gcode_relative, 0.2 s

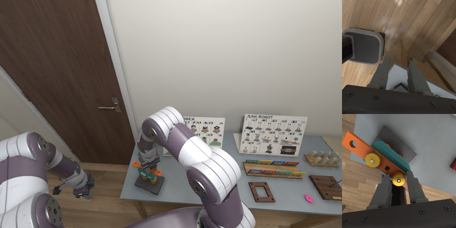R 408 -32 988, -1 0 -100, 20 -98 0, 33. L 391 282 960, -1 0 -100, 100 -1 -1, 38. Base. Head -17 43. Camera 22 -23 1742, 70 -22 -69, -29 -96 0

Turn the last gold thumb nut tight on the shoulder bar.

T1 G91 G1 X0.0 Y0.0 Z0.0 A0.0 B0.0 C-5.7 S32.6
